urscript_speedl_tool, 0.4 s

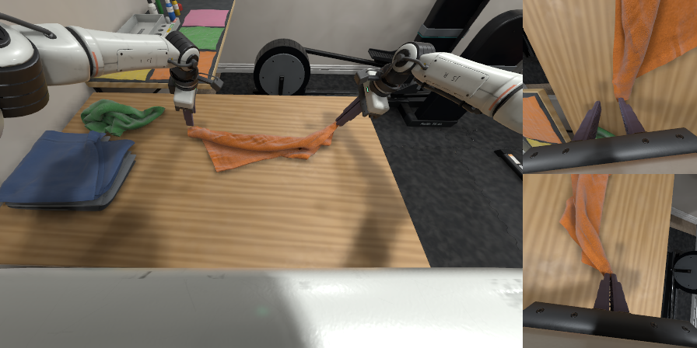R 276 468 521, -25 93 26, 2 -26 97, 3. L -246 459 535, -26 93 26, -2 26 -97, 42. Base. Head 0 57. Camera 1329, 0 84 54, 100 0 0

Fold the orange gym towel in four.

speedl(in_tool([0.000, 0.000, 0.000, 0.00, 0.00, 0.00]), a=5) # right
rq_move(243) # right
speedl(in_tool([-0.030, 0.023, -0.070, -0.19, 0.14, -0.18]), a=5) # left
rq_move(171) # left
set_base([0.000, 0.000, 0.000])
set_head([0.00, 0.00])
